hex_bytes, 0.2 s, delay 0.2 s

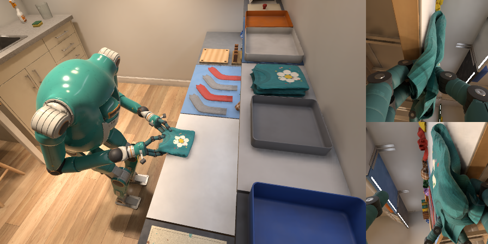R -165 826 659, 95 9 31, -10 99 1, 100, tips 0 -59 146, 12 58 147, -12 58 147. L -139 867 784, 74 8 -67, 10 -100 -2, 2, tips 0 12 146, 12 -8 147, -12 -6 147. Base. Camera 877, -5 71 70, 100 7 0

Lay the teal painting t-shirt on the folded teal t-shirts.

7DF8067CD800800800337800800800800800800800800800800800800800800800FFF800800800800800800800800800800800800
